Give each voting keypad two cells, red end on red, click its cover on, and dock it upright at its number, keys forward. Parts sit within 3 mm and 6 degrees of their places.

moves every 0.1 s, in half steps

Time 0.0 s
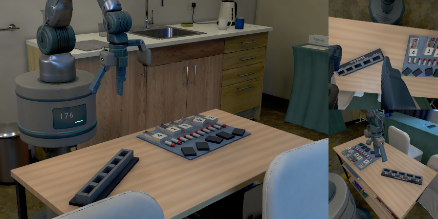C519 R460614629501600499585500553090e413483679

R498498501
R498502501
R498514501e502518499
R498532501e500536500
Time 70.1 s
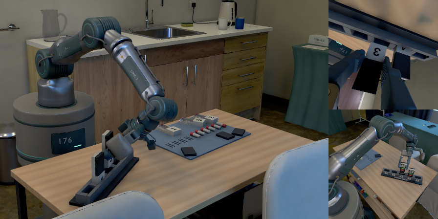C519 R454649571433571522471502404046e446557623

R495504494497510500500
R497504500
R498504501500500500500
hold
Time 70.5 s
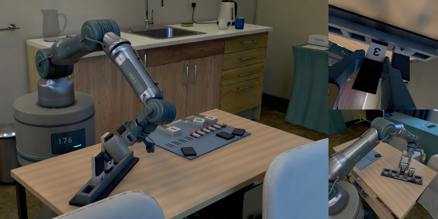C519 R454651570434571523468501405046e445559622

hold
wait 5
R498502504
R495504504502500499500
R495506504
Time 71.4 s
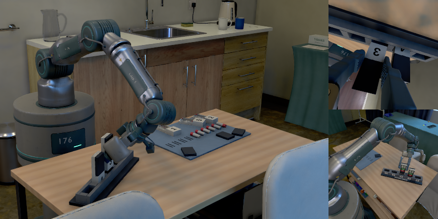C519 R454651571434571523468501405046e445559622

R497504502
R498502501
R498500501
R498498501
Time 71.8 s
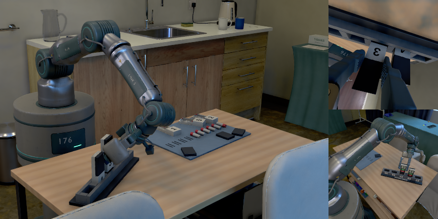C519 R454652571434571524468502405046e445559621

hold
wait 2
R500498500
R500502500
R500504500
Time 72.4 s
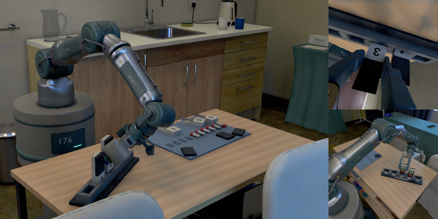C519 R454653571434571524468502405046e445560621

R498506501
R498508501
R498510501
R498510501
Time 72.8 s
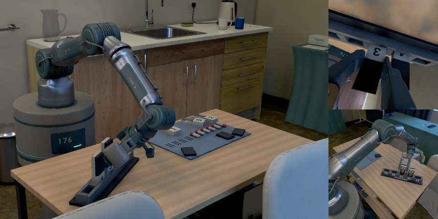C519 R454655570434571524468502405046e446561621

R498508501
R498508501
R498510501
R497510502
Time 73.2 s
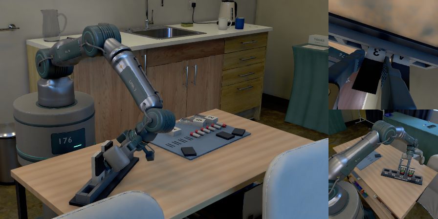C519 R454658570434571524468502405046e446563620

R497508502
R498508501
R498506501500500500506
R498502501
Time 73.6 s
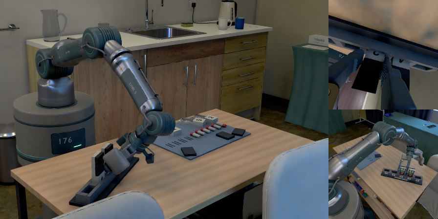C519 R454660570434571524468502405052e446564620

hold
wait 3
R503494500
R506488498
R517474492
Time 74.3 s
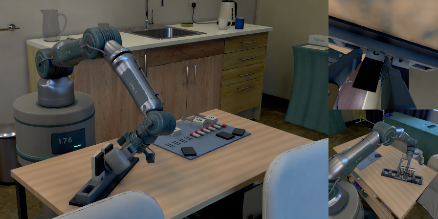C519 R455659570434571524468502405052e447565620

R526462491
R525470494
R519488498502498499500
R520498507506490495500
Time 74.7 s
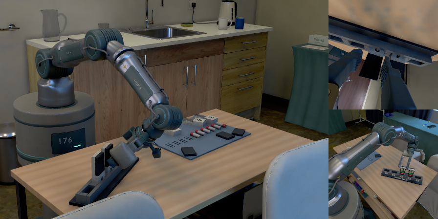C519 R460654568434571524468502405052e448567620

R528498521514476489505
R539498548532454479500
R547498572548434471500
R552498586557424470500
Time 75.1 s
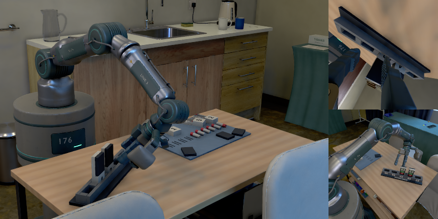C519 R468654577437575520500525403057e451560626

R551498589556422471500
R552500586556422471500
R552498586554422472500
R552498586552422473500
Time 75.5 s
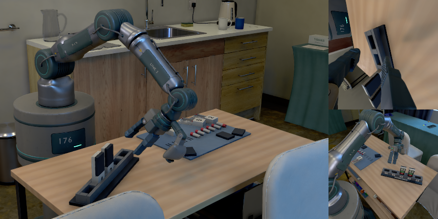C519 R478655593442580516550551430057e455551637

R552498586550422473500
R552500586548420471500
R552498586547418472500
R552498586544418472500
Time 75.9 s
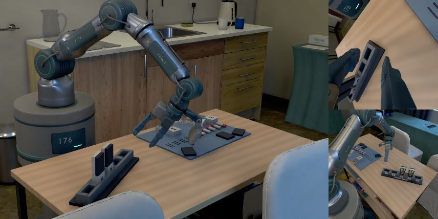C519 R491655613450586512586550499057e458544648

R552498586542418473500
R552498586540416473500
R553498585540416473500
R552500586537414472500
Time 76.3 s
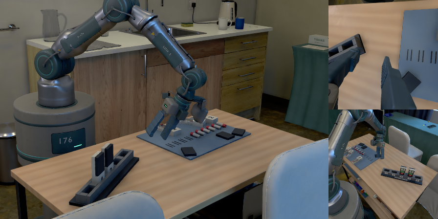C519 R502655631460591510574526562057e460538659

R553500585534414472500
R552498586530414473500
R552498586528412474500
R555498586525412474500
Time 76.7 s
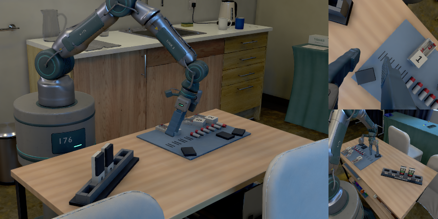C519 R514655649472596508524499597057e461534669

R555500586524412472500
R552504586522412473500
R551510584519412476500
R546522575516424481500
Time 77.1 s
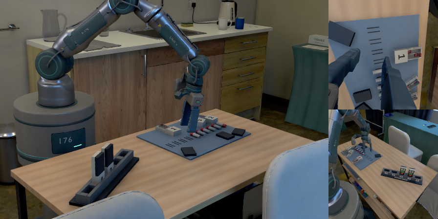C519 R524656665483598509467486593057e462534678

R538530561514438485500
R523526540509458488500
R512516526506474491500
R504508512502488496500
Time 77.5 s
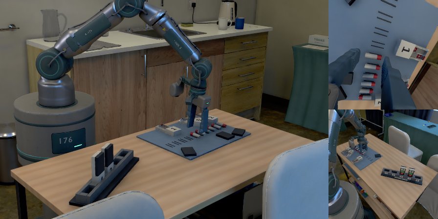C519 R531662677490599511430485570057e466537682

R501506504
hold
R497498500
hold
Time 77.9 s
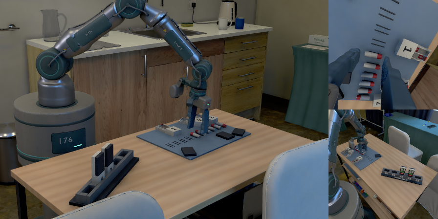C519 R532664677489599511429485569057e467538682

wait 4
R497498500
hold
hold
R497506500
R497516500
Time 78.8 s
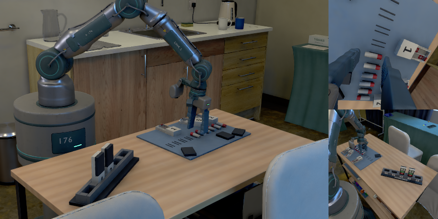C519 R532664677490599511429485569057e467538682

R497522500
R498520501
R497514502
hold
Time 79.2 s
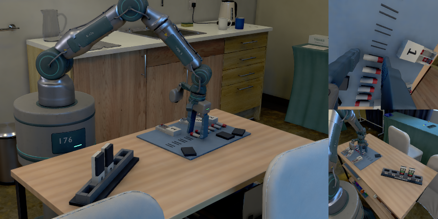C519 R532669677489599511429485569057e469540682

R497498500
hold
R497498500502500499488
hold
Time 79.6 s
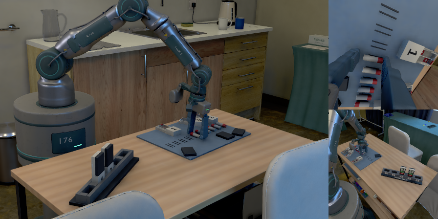C519 R532669677490599511429485569057e469540681

hold
R498496501
hold
hold
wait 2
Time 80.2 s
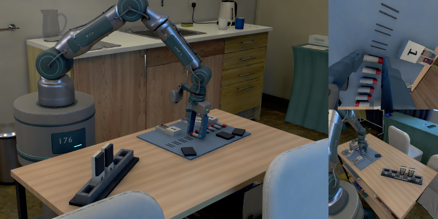C519 R532669677490599512429485569048e469540681

R498480507500510500500
R498462511500526500500
R500452523499548498500
R500458530498568501500
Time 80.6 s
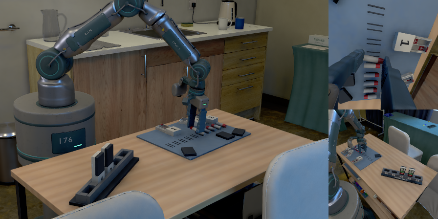C519 R532662680493599513448485584048e466536682

R502474536500580500500
R502490536500582500500
R502498536500582500500
R502496536502582499500
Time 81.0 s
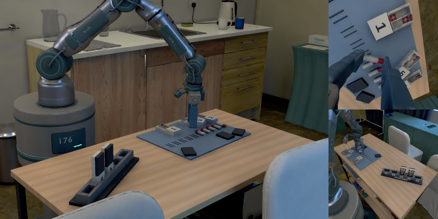C519 R533661688501599515504485599048e462532686

R501496534502582499500
R501496534502580499500
R502496536502580499500
R501498534502582499500
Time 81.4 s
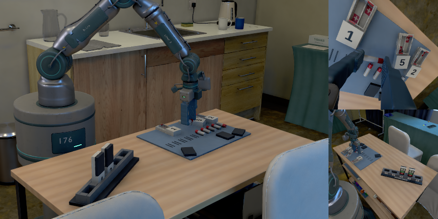C519 R534660695510599513558483580048e460529690

R501498534500582500500
R501496532500582500500
R501496532499580498500
R500496533499582498500
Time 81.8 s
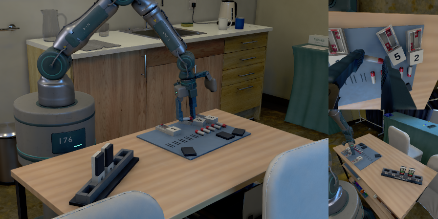C519 R534660702516599505592483534048e458527696

R500498533499582498500
R498500531500580497500
R500500527500570497500
R500500523499558498500
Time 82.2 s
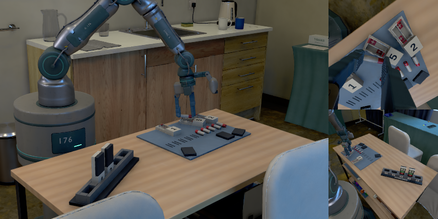C519 R535661708518598497597482482048e458527702

R498500514500542500500
R497500510500526500500
R498500504500512500500
R498502501
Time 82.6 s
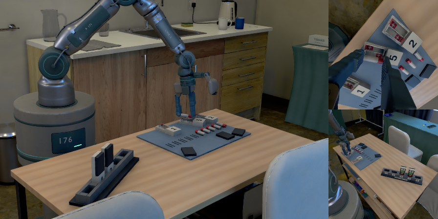C519 R535662710517598494592482466048e458528705

hold
hold
hold
R498502501
R500508503500498500500
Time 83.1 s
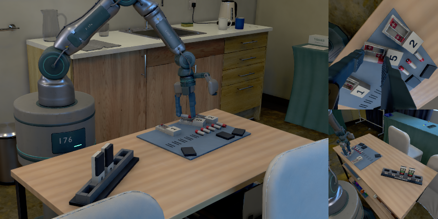C519 R535662709517598494592482466048e459529705

R500512503
R498512501
R496510501
R496506501500500500504
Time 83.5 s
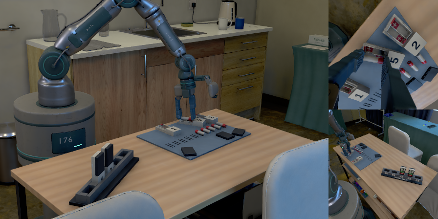C519 R535665710517598494593482467048e461530705

R498500501
hold
hold
hold
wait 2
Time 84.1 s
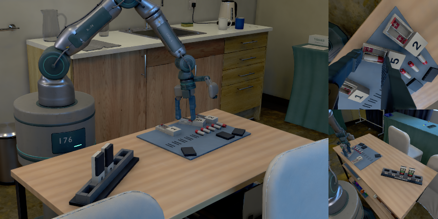C519 R535666710516598494593482467052e461531705

R497470500500500500505
R502444499500502500500
R514430492500506500500
R533440480500514500500
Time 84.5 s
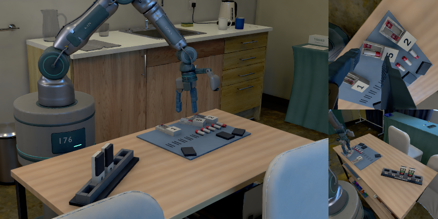C519 R536657709516598494592482466057e457527704

R567470463500528500500
R593502448500542500500
R604536442501546502500
R598548444501544502500
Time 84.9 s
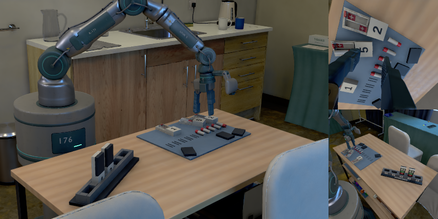C519 R556658698512599491578485440057e467537700

R572542459500532500500
R544526475500520497500
R519512488499510496500
R505506496
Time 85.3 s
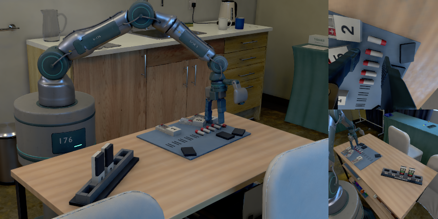C519 R565663693511599489569485430057e475549697

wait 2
R497498500
hold
R497498500
R498506501
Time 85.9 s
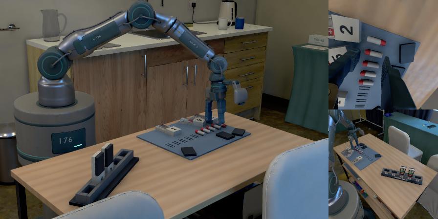C519 R565664693512599489570484430057e475549698

R498516501
R498522501
R498522501
R497512500
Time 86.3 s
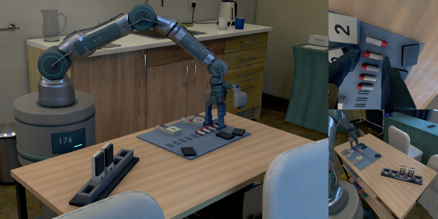C519 R565668693512599489570484430057e477552698

R497504500
hold
R498498501500500500489
hold
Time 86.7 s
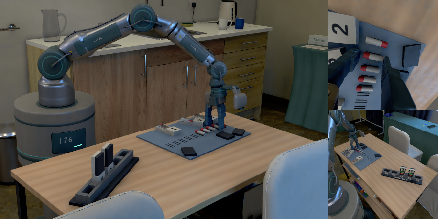C519 R565669693512599489570484430057e477553698

hold
hold
hold
R496496501500500500496
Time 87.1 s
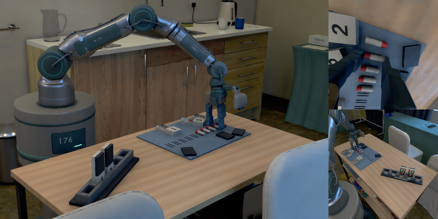C519 R565669693512599489570484430048e477553698

hold
hold
hold
R488468507500496500500
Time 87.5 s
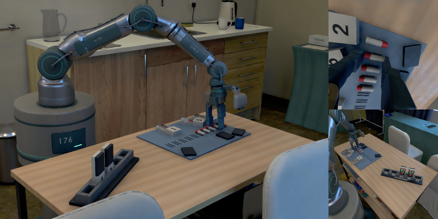C519 R565669693511599489570484430048e477552698

R474438515500490500500
R451420532499480498500
R429430545499470498500
R420462553499466498500
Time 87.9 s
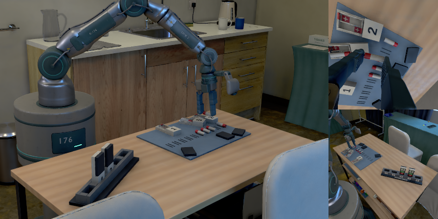C519 R554655700515598491580482443048e468538700

R420494550500468500500
R423524550500468503500
R428530547500470500500
R444526535500476500500
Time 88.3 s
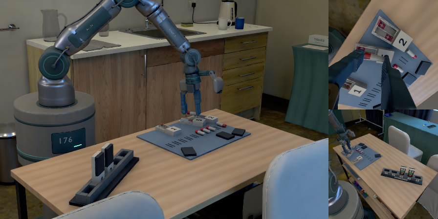C519 R539660710517598493591482462048e460530705

R464514522500486500500
R483510510501494502500
R494506505
hold
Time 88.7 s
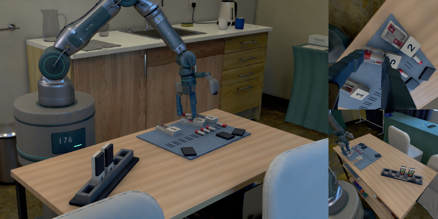C519 R536662712517598494592482466048e459529706

hold
R497496500
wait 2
R498502501
R497508502500502500500
R497512502
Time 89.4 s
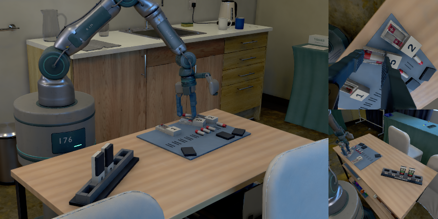C519 R536663712517598494592482465048e460530706

R498510501
R497508500
R497504500500500500510
R497500500500500500503
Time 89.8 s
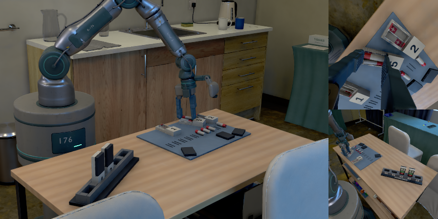C519 R536665712516598494592483465048e461531706

R498498501
hold
hold
hold
hold
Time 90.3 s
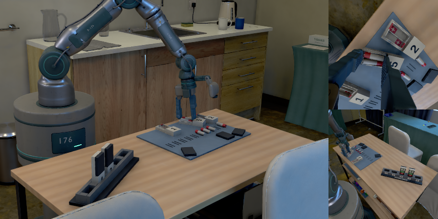C519 R536666712516598494592483465051e461531706

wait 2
R498488501499500498504
R498480501500500500500
R487482510503500508500
R477490520505500514500
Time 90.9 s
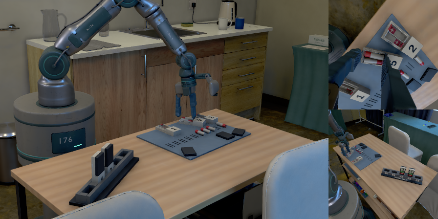C519 R535663713515599495592484465055e460530706

R470498527508498517500
R471504524508498517500
R481512514
R492520506
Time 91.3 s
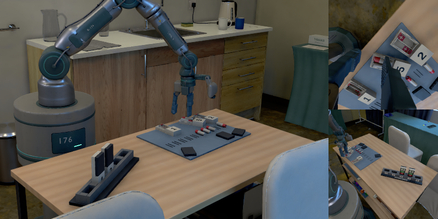C519 R530664717505600499594495465055e461531707

R496524501
R496528501
R497528500
R496524501
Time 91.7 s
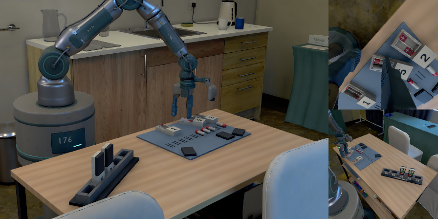C519 R530667718505600499594495465055e463533708

R496526501500500503500
hold
hold
R496516501
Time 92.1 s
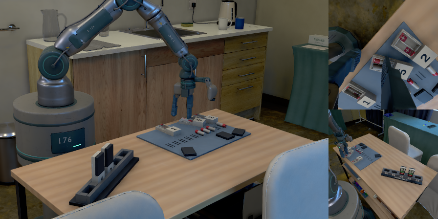C519 R530667718504600498594495465055e463534708

R496504501
R496494501
R496482501
R497478500
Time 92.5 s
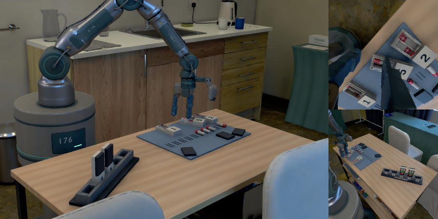C519 R530666718504600499594496465055e462533708

R498480497
R492488486
R488490474
R485496466
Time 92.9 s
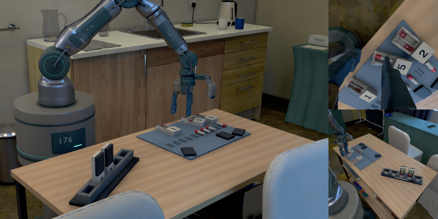C519 R529663715504600499594496465055e460530706

R484504469
R488514481
R495520494
R498524501
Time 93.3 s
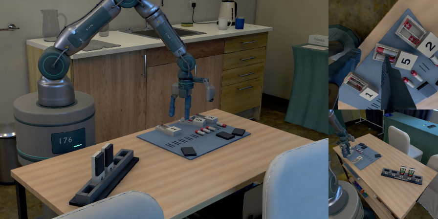C519 R528665710504600499594496465055e461531704

R498524501
R498524501
R500526500
hold
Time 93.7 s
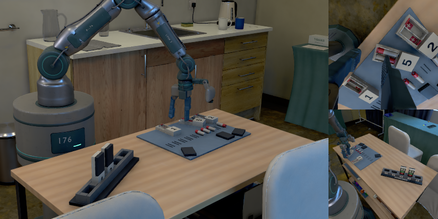C519 R527667711505600499594496465055e462532704

hold
R500514500
R498504501
R498494501
R502482499499498498500
